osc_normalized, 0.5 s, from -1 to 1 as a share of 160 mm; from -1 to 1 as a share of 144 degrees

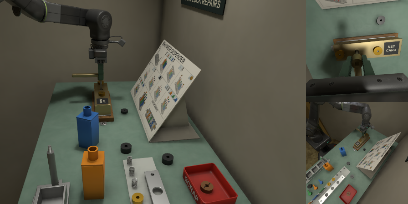R 595 347 131, 0 0 -100, -2 -100 0, 25. Camera 551 -613 498, 25 86 -45, 97 -24 8

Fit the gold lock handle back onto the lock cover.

[0.002, 0.000, -0.126, 0.000, 0.000, 0.000, 0.99]
